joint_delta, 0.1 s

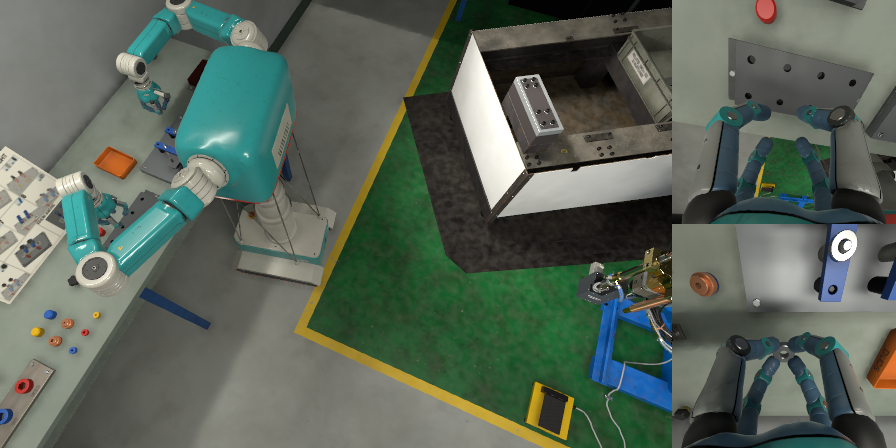R joints 77 43 -68 110 86 -92 49, 406 -122 105, 0 0 -100, 85 53 0, 17, tips 0 -15 122, 15 0 122, 0 15 122, -15 0 122. L joints 58 86 -52 127 -85 87 10, 358 344 138, 1 -1 -100, 71 -71 1, 40, tips 0 26 123, 27 0 123, 0 -27 123, -27 0 123. Torso joints 456. Base. Camera -459 717 1298, 9 -39 -92, -98 -20 -1

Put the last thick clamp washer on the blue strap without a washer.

R535411483488503496580485t500507497i490500495m500490495r510500495 L499500500500499499500501t500500500i499500500m500500500r500500500 B500500500
